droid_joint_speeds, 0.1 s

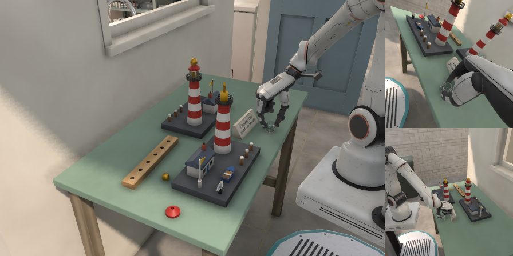R joints 34 2 133 28 67 -130, 419 -72 36, -8 7 -99, 64 76 0, 14, tips 22 41 176, 22 91 178, 9 62 95, -14 57 84, -30 57 76. Torso joints 410. Base. Camera -68 939 666, 57 -64 -51, -76 -65 -2

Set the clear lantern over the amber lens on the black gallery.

[0.00, -0.18, -0.07, -0.18, 0.21, 0.14, 1.00, 0.000, 0.000, 0.000, 0.000, 0.000, 0.000, 0.001, 0.002, -0.024, -0.009, 0.006, -0.024, -0.006, 0.009, -0.018, 0.001, 0.000, 0.000, 0.00]
